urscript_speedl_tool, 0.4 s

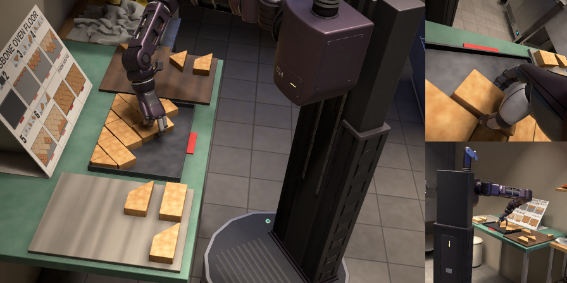R -83 1041 1258, -11 99 13, 62 17 -76, 50, tips 12 9 105, 20 71 106, 5 71 106, -9 36 47, -18 35 43. Base. Camera 1876, 5 65 76, 100 -8 0

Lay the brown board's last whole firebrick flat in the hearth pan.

speedl(in_tool([0.000, -0.001, 0.001, 0.02, 0.01, 0.00]), a=5)
rq_move(64)
set_thumb([-0.001, -0.041, 0.003])
set_index([0.001, 0.027, 0.000])
set_middle([0.001, 0.029, 0.002])
set_ring([0.000, 0.000, 0.000])
set_little([0.000, 0.000, 0.000])
set_base([0.000, 0.000, 0.000])
